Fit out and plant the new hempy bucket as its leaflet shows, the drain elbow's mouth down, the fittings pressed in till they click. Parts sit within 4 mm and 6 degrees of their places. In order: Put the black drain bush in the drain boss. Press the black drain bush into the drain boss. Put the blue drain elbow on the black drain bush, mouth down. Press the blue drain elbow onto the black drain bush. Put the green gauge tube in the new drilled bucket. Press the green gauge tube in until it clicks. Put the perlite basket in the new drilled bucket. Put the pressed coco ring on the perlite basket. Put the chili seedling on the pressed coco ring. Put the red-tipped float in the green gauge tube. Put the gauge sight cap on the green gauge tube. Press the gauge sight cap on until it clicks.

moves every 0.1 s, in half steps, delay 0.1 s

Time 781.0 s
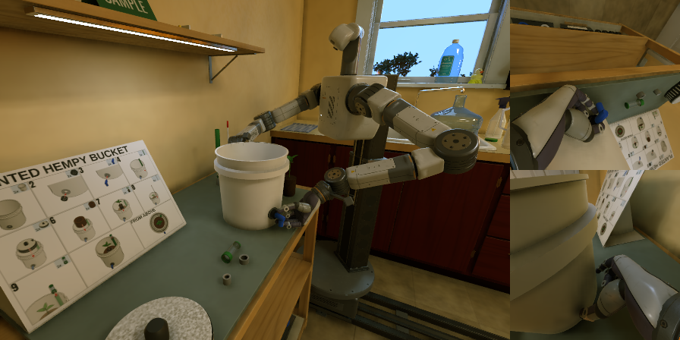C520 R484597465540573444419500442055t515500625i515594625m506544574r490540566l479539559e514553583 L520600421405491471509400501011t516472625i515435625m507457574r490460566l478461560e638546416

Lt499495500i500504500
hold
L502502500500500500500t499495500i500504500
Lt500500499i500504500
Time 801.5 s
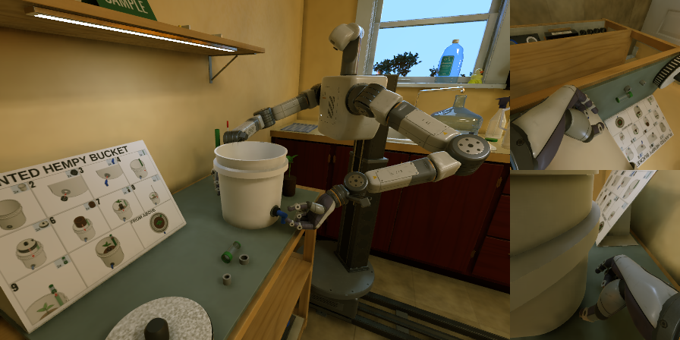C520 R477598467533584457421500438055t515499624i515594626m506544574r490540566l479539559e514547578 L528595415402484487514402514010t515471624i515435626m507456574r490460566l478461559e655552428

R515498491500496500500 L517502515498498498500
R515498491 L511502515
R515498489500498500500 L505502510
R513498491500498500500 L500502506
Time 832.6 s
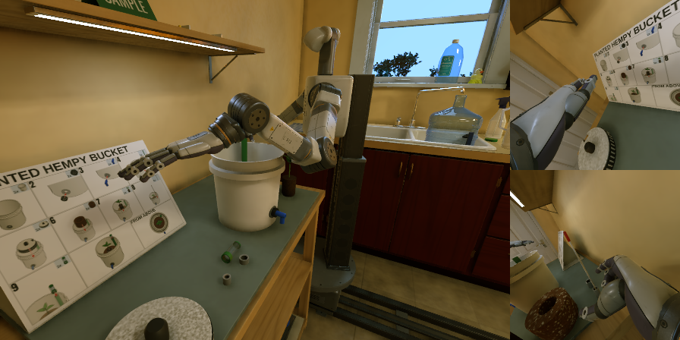C520 R486573550508546412403484483055t515499625i515594625m506544574r490540566l479539559e540570671 L459555372472594482589533532028t558398575i526359600m504351606r483361603l458384591e548555435

Lt487516517i502522517m501600489r505583505l510551513
Lt478518514i502523515m501589448r507596463l517579487
Lt480514508r505564440l515566458
Li500509504l512530455
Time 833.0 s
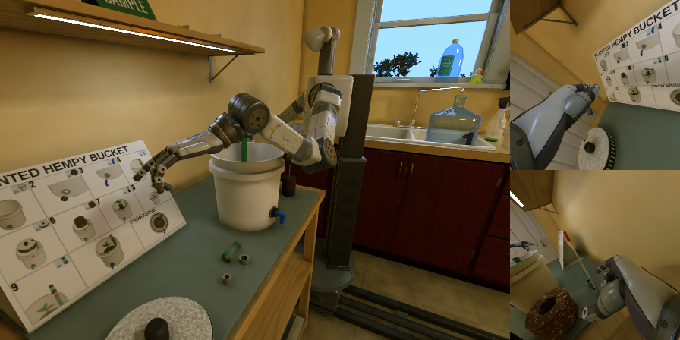C520 R486573550508546412403484483055t515499625i515594625m506544574r490540566l479539559e540570671 L459555372472594482589533532000t541415593i529383619m505458586r489457594l470451594e548555435

Lt495503499i500504501
Lt499503501m500499494r500500495
L500502498r500500498l500499496
L503508492500498498500t500502501m500499497l500498497
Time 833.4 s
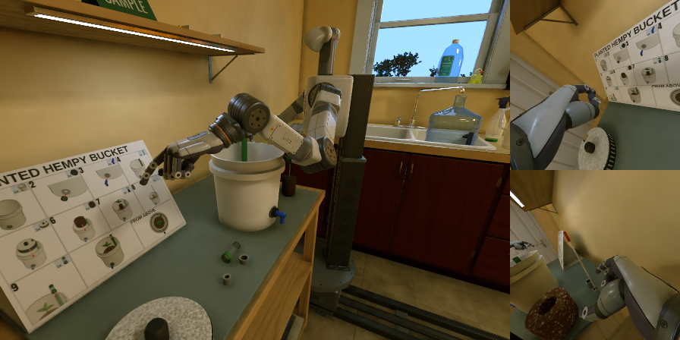C520 R486573550508546412403484483055t515499625i515594625m506544574r490540566l479539559e540570671 L459555372472594482589533532000t533420594i529390621m505460566r490462560l478464558e548555435

L509518483500494498500t500501500
L517538467500490496500l501500499
L526558454498484496500
L533574442494480496500
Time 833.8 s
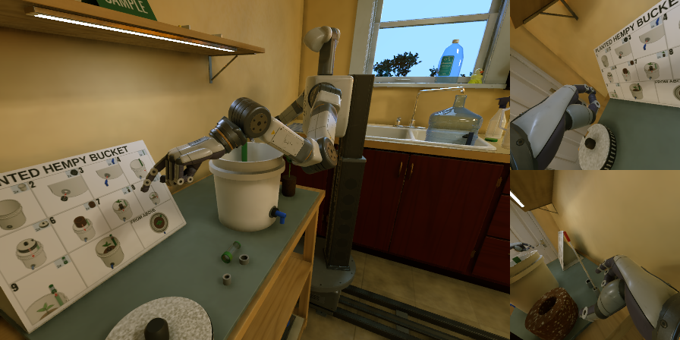C520 R486573550508546412403484483055t515499625i515594625m506544574r490540566l479539559e540570671 L460559369474595481588531536000t533422594i529390621m505460564r490462559l478462555e549555435

L537586439490480497500
L537594441486482503500
L537598445483484509500
L532598452485488513500
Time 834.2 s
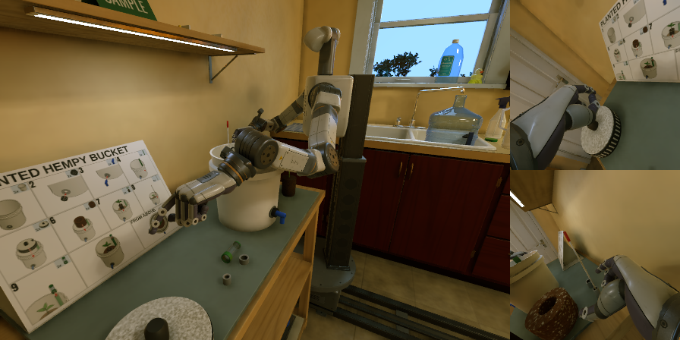C520 R486573550508546412403484483055t515499625i515594625m506544574r490540566l479539559e540570671 L468578355478593471582534546000t533422594i529390621m505460564r490462559l478463555e552563439

L525594458489492513500
L517580465497496512500
L510562473501498510500
L505538482502500506500
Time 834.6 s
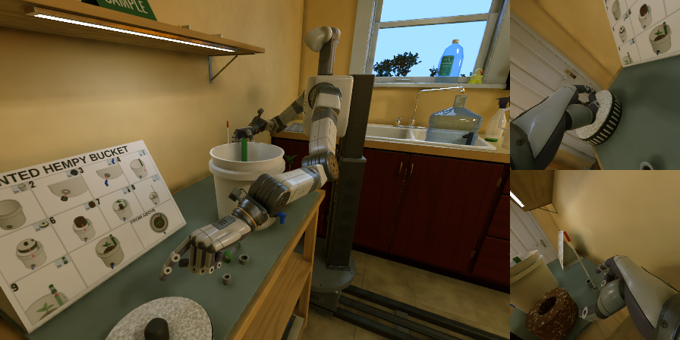C520 R486573550508546412403484483055t515499625i515594625m506544574r490540566l479539559e540570671 L473596347471589465576543548000t533422594i529390621m505460564r490462559l478463555e552566440

L503520492502500504500
hold
L500502500
L500500500
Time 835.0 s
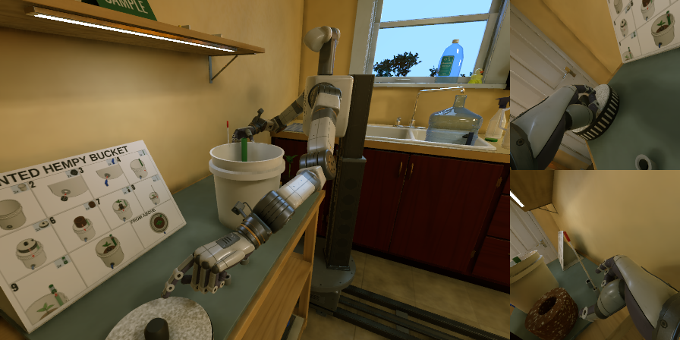C520 R486573550508546412403484483055t515499625i515594625m506544574r490540566l479539559e540570671 L473600345469589466575545548000t533422594i529390621m505460564r490462559l478463555e551566440

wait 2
L500502500
L500506498
L500516496
L500524494
L501528492500502498500
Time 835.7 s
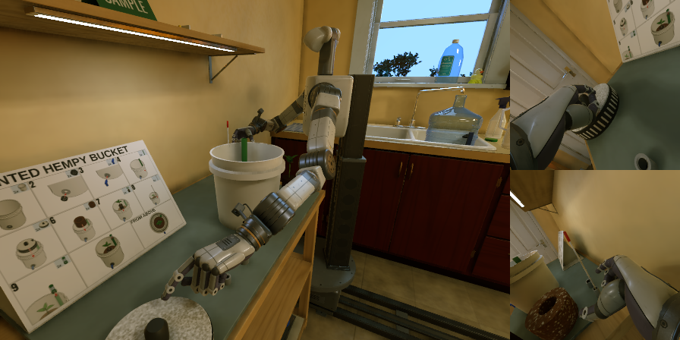C520 R486573550508546412403484483055t515499625i515594625m506544574r490540566l479539559e540570671 L474602345469589466575545548000t533422594i529390621m505460564r490462559l478463555e550565440

L501526492
L500520496
L500514504500502500500
L499510518500508500500i500502501
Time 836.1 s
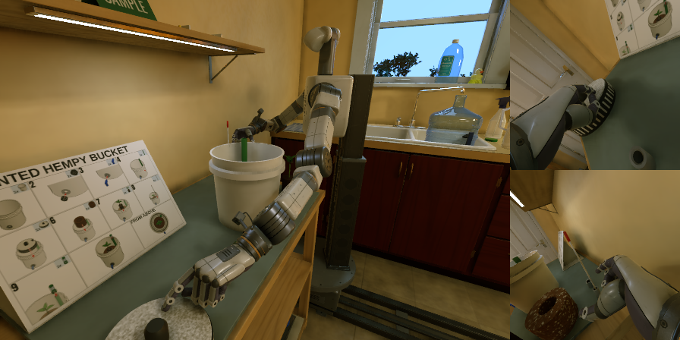C520 R486573550508546412403484483055t515499625i515594625m506544574r490540566l479539559e540570671 L474606343469589466576545547000t533422594i529388620m505460564r490462559l478463555e547563440

L497508532502516498500
L498506548502524498500
L497506558502528498500i501505502
L497506564502532498500i501505502
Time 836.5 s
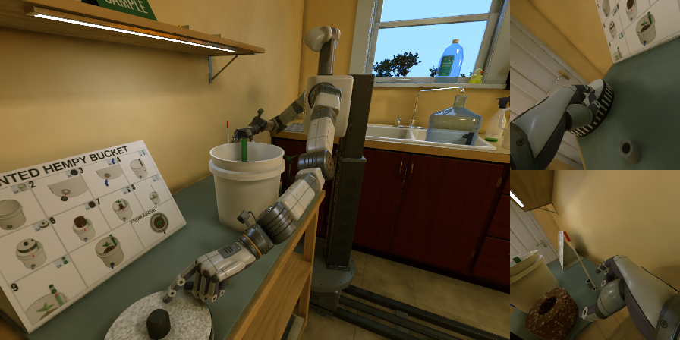C520 R486573550508546412403484483055t515499625i515594625m506544574r490540566l479539559e540570671 L473606350465589470581545538000t533422594i528386620m505460564r490462559l478463555e552568442

L495506564502532496500i501506503
L493506564502532496500i501507503
L493506564502532496500i501507503
L493506564502532496500i502506502
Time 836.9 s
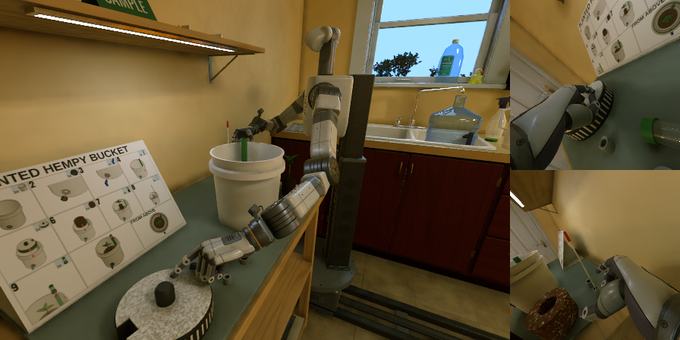C520 R487573550508546412403484483055t515499625i515594625m506544574r490540566l479539559e540570671 L472606363460589479587544520000t533422594i528387621m505460564r490462559l478463555e557573444

L491508563502532496500i502507502
L491508563502532496500
L489508563502532496500i502507502
L489508565502532496500i502507503
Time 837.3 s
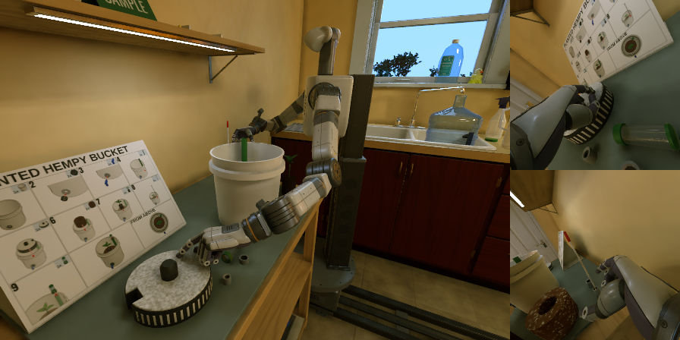C520 R487573550508546412403484483055t515499625i515594625m506544574r490540566l479539559e540570671 L470606374457589487590544504000t533422594i528389621m505460564r490462559l478463555e558574445

L489508565502532496500i502507503
L489508559502530496500t499500500
L490508553502528496500
L490502543500522496500i502505502
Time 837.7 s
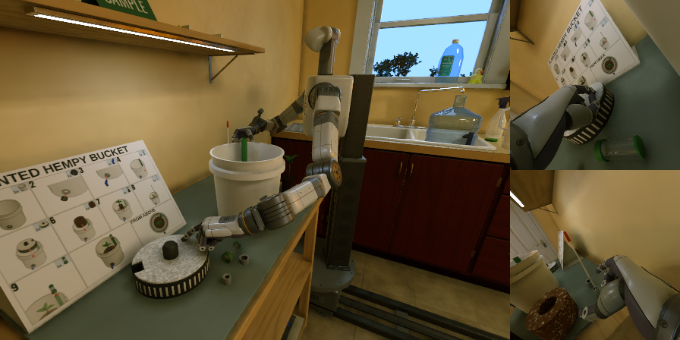C520 R487573550508546412403484483055t515499625i515594625m506544574r490540566l479539559e540570671 L468605388456590498589543484000t533422594i529390622m505460564r490462559l478463555e558575447

L494494530500514496500i502505501
L497478518500508496500i501506501
L499460508
L500438502i499498499
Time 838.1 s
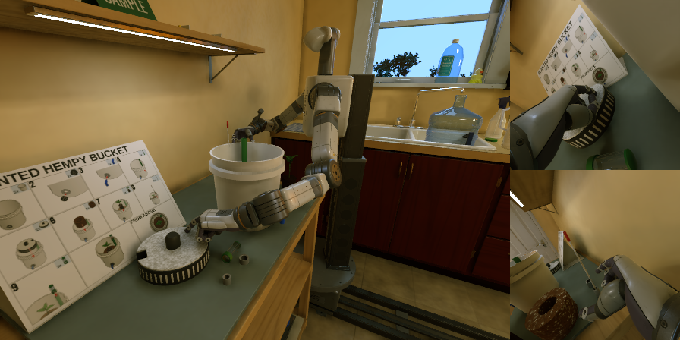C520 R486573550508546412403484483055t515499625i515594625m506544574r490540566l479539559e540570671 L466602394457590502588542476000t532422594i530396623m505460564r490462559l478463555e558575446

L500426500i499495498
L500418500i499494498
L500416500
L500418500
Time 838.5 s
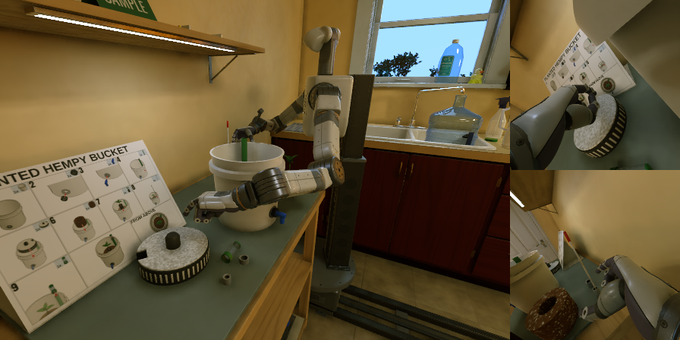C520 R486573550508546412403484483055t515499625i515594625m506544574r490540566l479539559e540570671 L466589394457590502588542476000t532422594i529392621m505460564r490462559l478463555e559572443

L500426500
L500444500
L500466500
L500482500
